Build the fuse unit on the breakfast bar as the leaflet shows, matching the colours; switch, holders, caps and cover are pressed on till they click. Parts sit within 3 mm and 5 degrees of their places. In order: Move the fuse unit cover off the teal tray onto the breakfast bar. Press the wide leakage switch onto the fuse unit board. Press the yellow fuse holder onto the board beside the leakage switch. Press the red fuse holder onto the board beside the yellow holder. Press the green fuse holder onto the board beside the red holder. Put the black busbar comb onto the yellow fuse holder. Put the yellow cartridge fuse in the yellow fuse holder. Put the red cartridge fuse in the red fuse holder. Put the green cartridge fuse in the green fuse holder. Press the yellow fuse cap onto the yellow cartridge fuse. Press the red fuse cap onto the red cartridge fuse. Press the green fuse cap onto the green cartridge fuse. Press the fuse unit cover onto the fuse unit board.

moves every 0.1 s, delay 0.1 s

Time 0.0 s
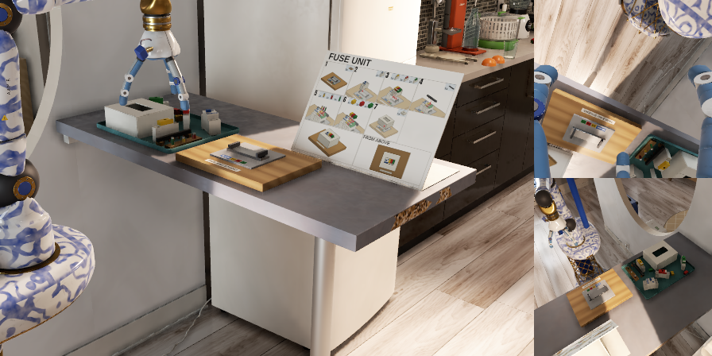C522 R439592600500600500428500569142t500418647i571541647m429541647e372541555

hold
Rt500498499i502501499m498501499
Rt500490495i509505495m491505495
Rt500481488i518510489m482510489
Rt500476483i521512484m479512484
Rt500481485i517510486m483510486
Rt500490491
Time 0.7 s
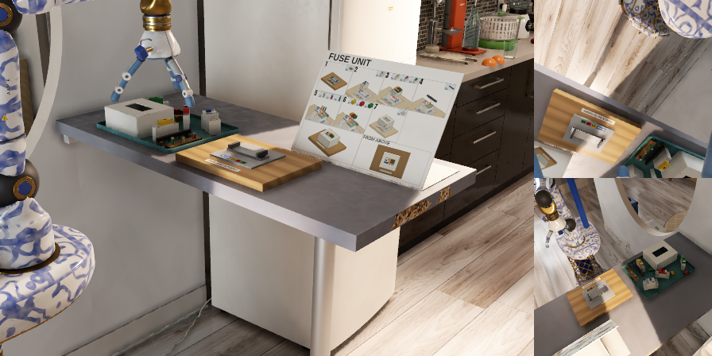C522 R439592600500600500428500569142t500394631i591552633m409552633e372541555

hold
Rt500500499
hold
B502501500
B506504500
B512507500
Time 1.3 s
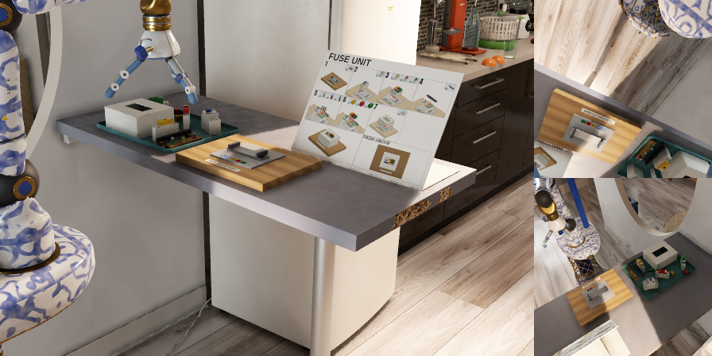C522 R440592601500600501428499569142t500391627i595555629m405555629e372541556

B519511501
B525514501
B530517501
B535520501
B539523501
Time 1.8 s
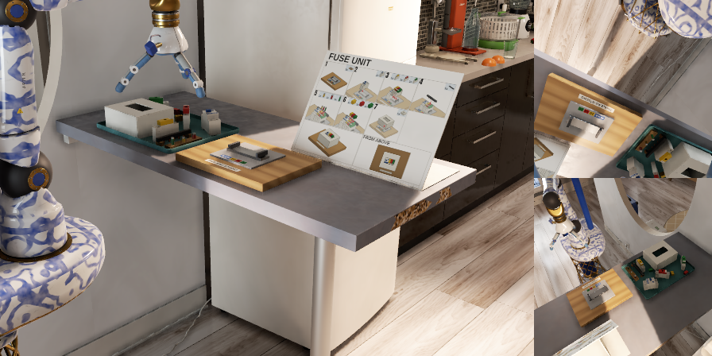C522 R443592614500600501427499569142t500391627i595555629m405555629e375541567

B543525501
B546526501
B548527502
B548528502
B549528501
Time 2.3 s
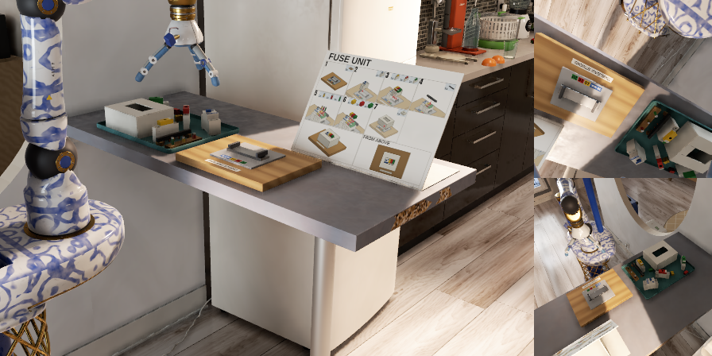C522 R449592642500600500427499568142t500391627i595555629m405555629e381541593

B548528501
B547527501
B544526501
B541524502
B537521502
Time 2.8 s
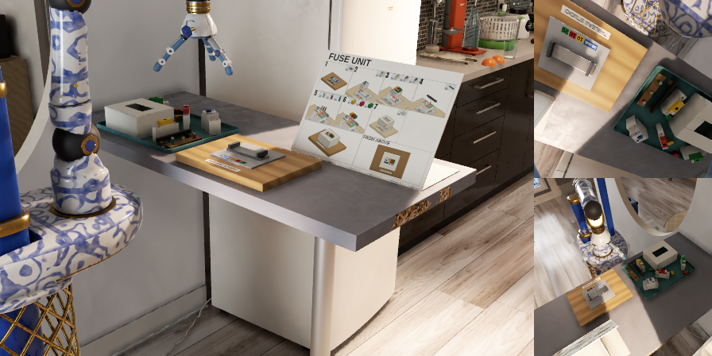C522 R455592670500600500427500568142t500391627i595555629m405555629e387541621

B533518501
B527516500
B521513500
B515509501
B509505501
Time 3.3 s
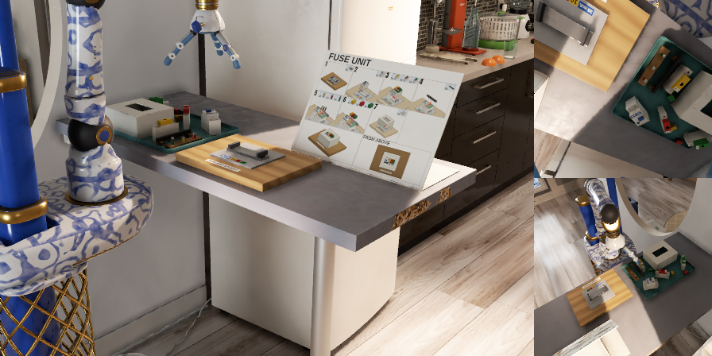C522 R458592687500600500427500568142t500391627i595555629m405555629e392541640

hold
hold
hold
hold
R495502504t500502501i499499501m501499501
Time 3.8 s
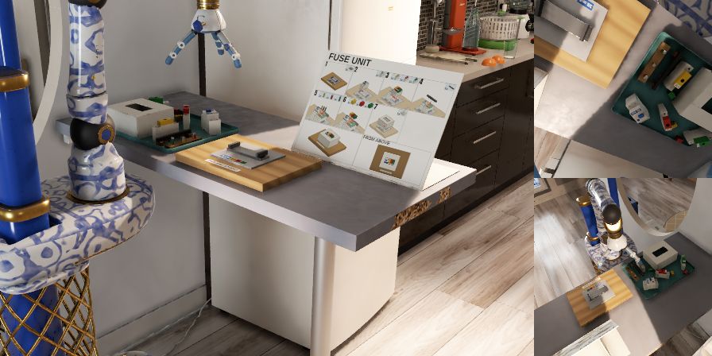C522 R459592688500600500427500568142t500391627i595555629m405555629e392541641

R489505507500498500500t500507507i493496505m507496505
R480511515500492500500t500512510i489494508m511494508
R471516522500486500500t500505503i493496505m507496505
R462520528500480500500t500503502i500500499m500500499
R456523532500475500500t500502502i498499501m502499501
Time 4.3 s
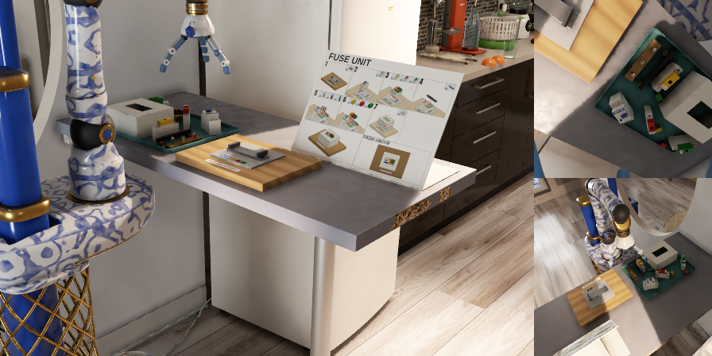C522 R449597695500600500418500557142t500400634i587550635m413550635e389541639

R453524534500473500500i497498502m503498502
R453524534501473500500t500504502i493496504m507496504
R453524534501474501500t500516507i479488511m521488511
R454524534500474501500t500501500i500500501m500500501
R454525534500473500500t500497499
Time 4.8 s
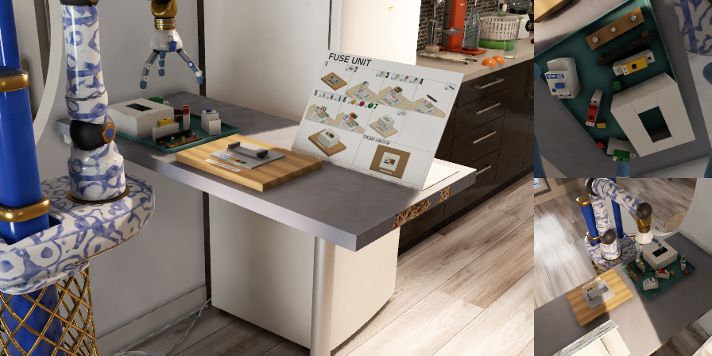C522 R421611715500600499400500507142t500411641i574543642m426543642e388541641

R454525534501474500500
R459521530501477501500i504502497m496502497
R466518526501482501500
R476513519501490501500
R485508511501496500500
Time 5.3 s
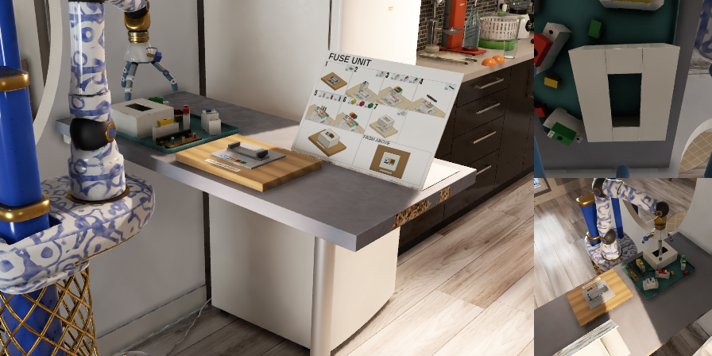C522 R401622729500600499404500471142t500404637i584548637m416548637e389541650

R493503505
hold
hold
hold
hold
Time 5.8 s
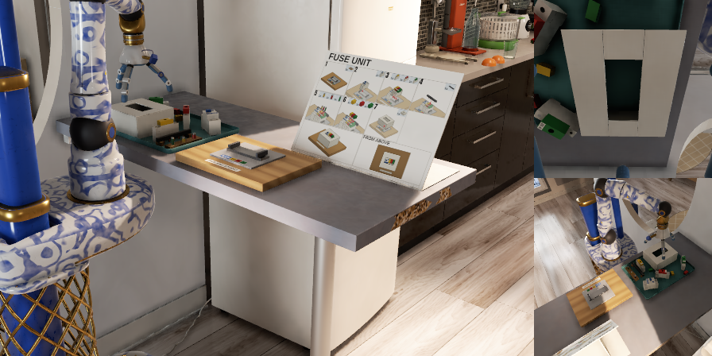C522 R400623731500600500404501471142t500404637i584548637m416548637e389541651

R500504501
R499509501
R499518501
R499524500
R499524500
R499519500t500503502i498499502m502499502
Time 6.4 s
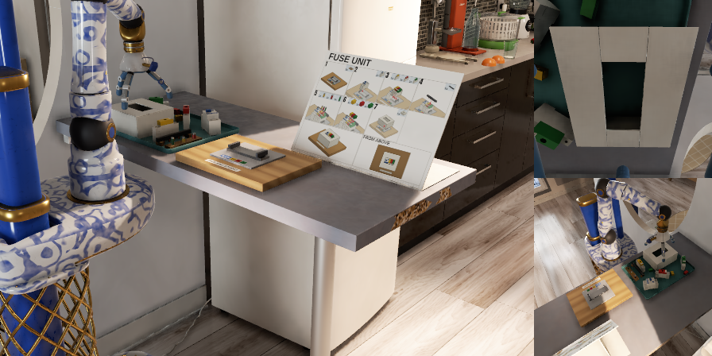C522 R399632731500600500404500471142t500404637i584548637m416548637e390542654

R500512500t500509506i493496506m507496506
R500507500t500512508i489494508m511494508
R500504500t500511507i489494508m511494508
Rt500498499i499499501m512494505
R500501500t500503501i492494504m505497502
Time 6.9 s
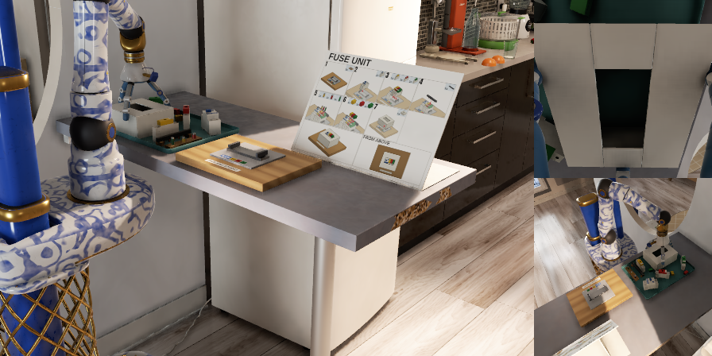C522 R399636731501600500404501471142t500411643i578546642m425543644e390542656

Rt500510503i483489507m512493504
Rt500518506i475485509m516490506
Ri478486508m517490506
R500500500i480485507
R500494499i480484508m516491505
R501485500i481484508
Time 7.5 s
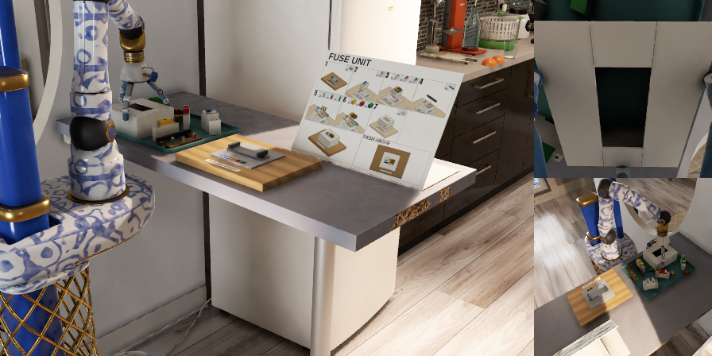C522 R399636731501600500404501471142t500412643i575545643m429540646e390542656

R501469500
R504457501i481483507m514492504
R520455504
R539462509
R555475513i482483507
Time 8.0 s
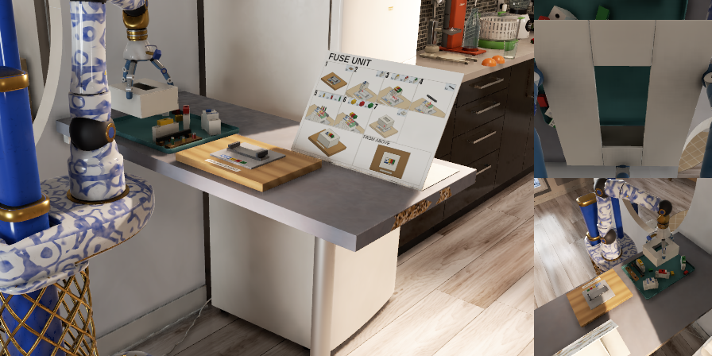C522 R405618732500600501404501471142t500412643i575544643m430540646e390541652

R563488514
R566496515
R566499515500501499500
R565500515i483483507m512493504
R566501514
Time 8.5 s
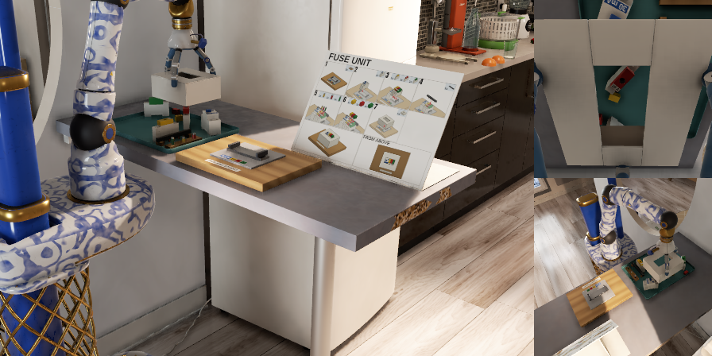C522 R438613740500600500404500471142t500411642i576543643m430540646e399545665

R566502514500500499500
R566504515500500498500t501517506i483482507m511492504
R565508516
R562515515
R548531511t501518506i483482507m510493504
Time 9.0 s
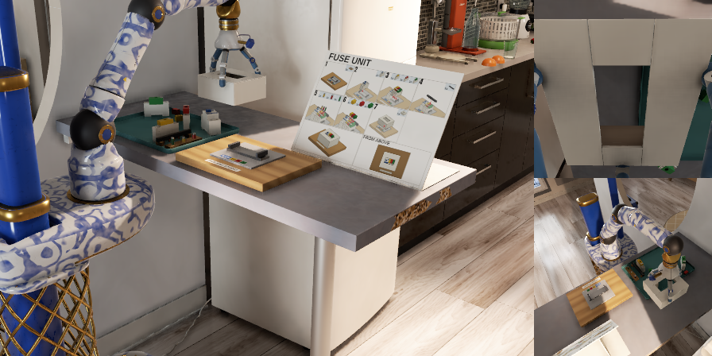C522 R472616747501600499404500471142t500411642i576543643m430540646e418558682

R530545507t501518506
R513544503t501518506
R504537501t501518506
R500524500t501518506i483481507m509493503
R499513500t501518506e496500503
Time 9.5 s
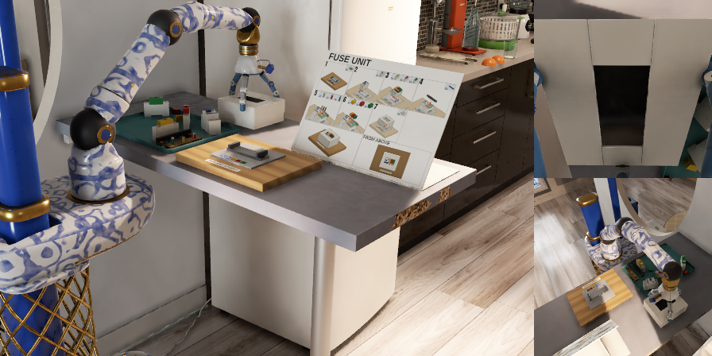C522 R484636749501600500404501471142t500411642i576543643m430540646e428569688

R499505501t501518506e496500503
Rt502519506m508493503
Rt502519506
Rt502519506
Rt501514505i486488506m506495502
Rt500505502i496495503m502498501
Rt500499500i501500500m499500500
Rt500499499i501500499m499501500
Rt500499499i501500499m498501500
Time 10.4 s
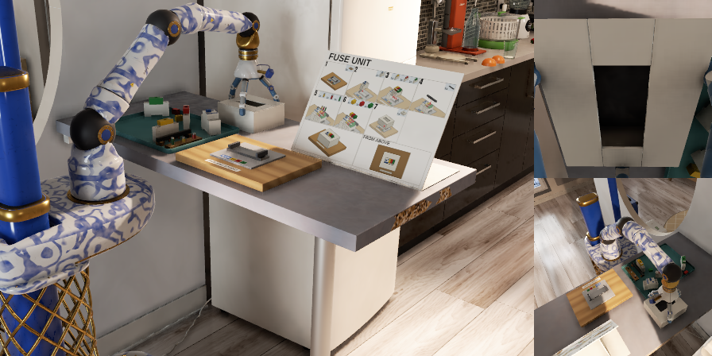C522 R484638750501600500404501471142t500409641i579544642m428540645e428569689

Rt500498499i501500499
Rt500495497i505503496m495503498
Rt500492494i510507492m488507492
Rt500495497m489507492
Rt500499499i504503496m493505494
Ri499500500
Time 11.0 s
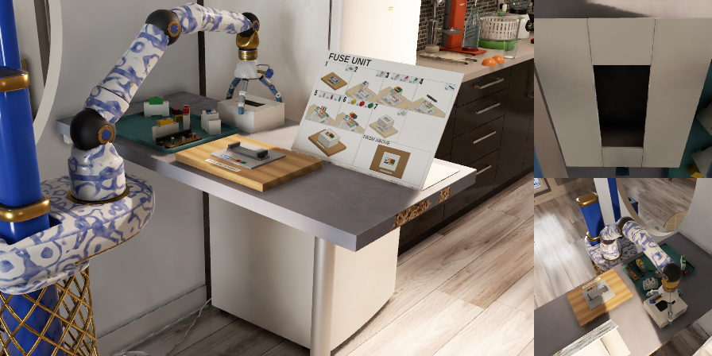C522 R484638750502600500404501471142t500401636i588550634m417547639e427569689

Ri497498502
R500499499t500499499i498499501m498501498
R500494499i499500501
R499488499500501500500
R493480494500504500500
R485476488500508500500t500502502i498499502m502499502
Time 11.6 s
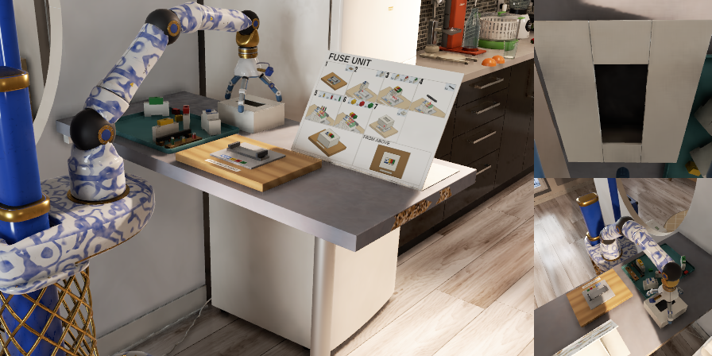C522 R483636749502600500404502472142t500402636i585549636m415549636e427568689

R476480481500517500500t500508506i494496505m507496506
R470487477500525501500t500512508i490494508m510494508
R467492475500529501500t500512508i490494508m511494508
R467495474500530501500t500510506i490494507m511494507
R467497474500530501500t500509503i489494504m510494504
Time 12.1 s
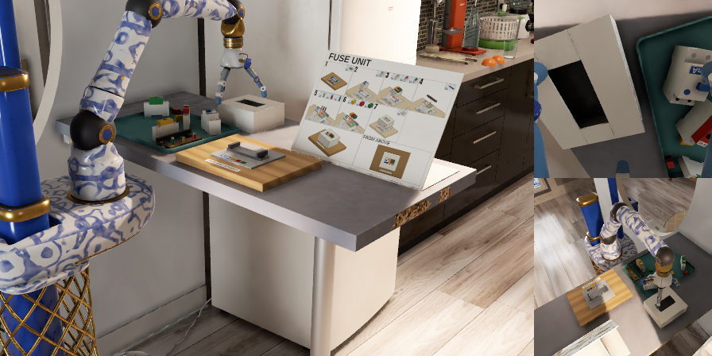C522 R469627738501600500401501511142t500414645i576544643m424543644e413553676

R467497474500530501500t500508501i489494502m510494502
R468497474500529501500t500506500i491495501m509495501
R470497476500526501500i490494500m510494500
R477498482499518501500t500504500i490494500m510495500
R485499489499509501500t500508500i490494500m510495500
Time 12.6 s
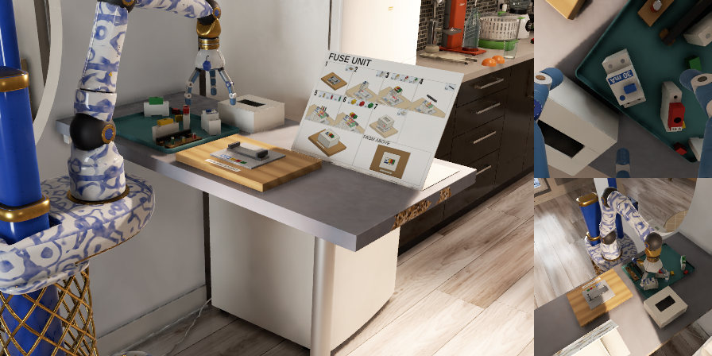C522 R454625727501600501416500555130t500424647i562536647m438535647e402545664

R493500495t500510500i490494500m510495500
Rt500510500i490494500m510494500
Rt500508500i490494500m510494500
R500500500t500508500i490494500m510494500
Rt500509500i490494500m510494500
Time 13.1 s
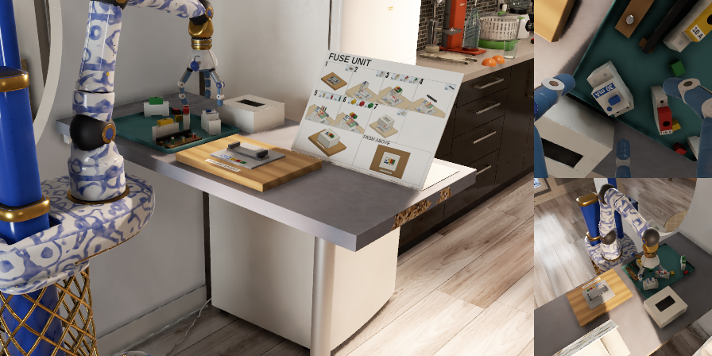C522 R450625724500600500421500561098t500437647i547527647m453527647e400544661

Rt500509500i490494500m510494500
Rt500510500i496498500m504497500
Rt500509500i496498500m505497500
Rt500510500
Rt500501500i497498500
